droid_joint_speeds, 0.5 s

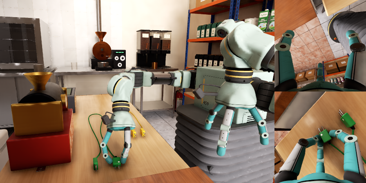R joints 93 7 -89 74 -104 74 -58, 574 124 868, 12 47 -88, 26 -87 -43, 18, tips 0 -6 148, 32 18 147, -6 4 148. L joints 106 64 -70 127 -121 146 -79, 332 307 986, 0 0 -100, 0 -100 0, 142, tips 0 82 147, 71 -41 147, -71 -41 147. Torso joints 223. Base. Camera 724 638 1209, -35 -91 -22, -93 36 1

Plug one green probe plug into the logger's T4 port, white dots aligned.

[0.00, 0.00, 0.00, 0.00, 0.00, 0.00, 0.00, 0.90, 0.000, 0.041, -0.028, -0.049, -0.027, -0.024, 0.048, -0.028, -0.042, 0.00, 0.00, 0.00, 0.00, 0.00, 0.00, 0.00, 0.00, 0.000, 0.000, 0.000, 0.000, 0.000, 0.000, 0.000, 0.000, 0.000, 0.000, 0.000, 0.000, 0.000]
